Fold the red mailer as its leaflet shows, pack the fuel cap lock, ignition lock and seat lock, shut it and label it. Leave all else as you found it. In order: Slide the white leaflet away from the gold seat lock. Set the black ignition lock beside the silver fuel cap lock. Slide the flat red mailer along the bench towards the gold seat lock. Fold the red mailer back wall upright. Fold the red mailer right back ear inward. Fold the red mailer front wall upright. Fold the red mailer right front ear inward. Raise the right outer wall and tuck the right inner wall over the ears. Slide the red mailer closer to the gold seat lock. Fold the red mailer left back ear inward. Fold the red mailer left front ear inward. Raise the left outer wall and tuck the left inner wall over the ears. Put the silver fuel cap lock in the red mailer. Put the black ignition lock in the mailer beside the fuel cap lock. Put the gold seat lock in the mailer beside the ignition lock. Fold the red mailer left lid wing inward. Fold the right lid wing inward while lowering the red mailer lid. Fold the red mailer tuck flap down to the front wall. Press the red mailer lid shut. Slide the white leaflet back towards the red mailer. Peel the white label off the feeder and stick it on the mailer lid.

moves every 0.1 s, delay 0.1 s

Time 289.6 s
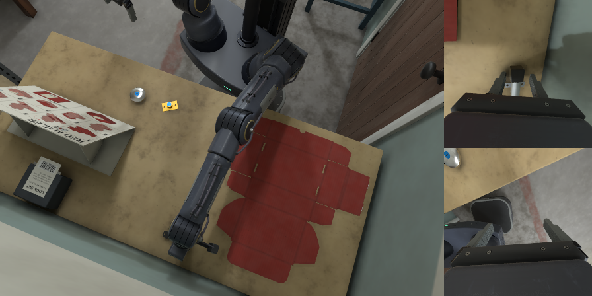C575 R417724435500600500422500562110e473651488 L474759240489597481457478413039e514701322

L501499501499500500461
hold
L500500501500500500500
hold
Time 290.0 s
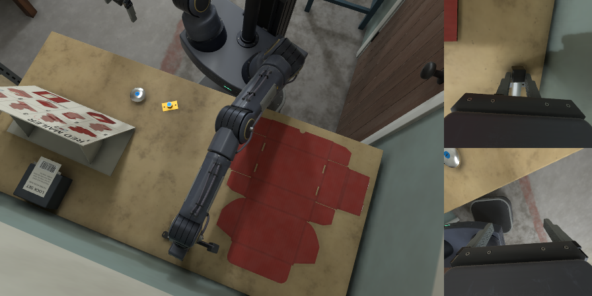C575 R417724435500600500422500562110e473651488 L474758240489597480457477413030e514700323

hold
hold
hold
L501493501
L501483501
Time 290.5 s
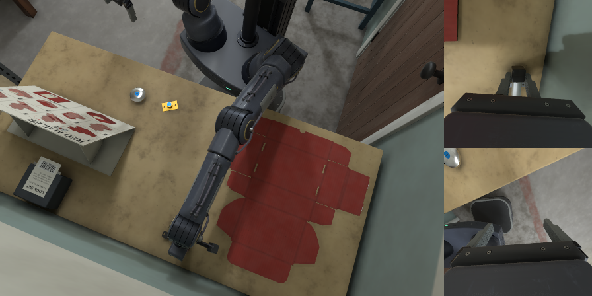C575 R417724435500600500422500562110e473651488 L474758240489597481457478413029e514700322

L500469504
L499460509500502500500
L498468518500504500500
L497485526500506500500
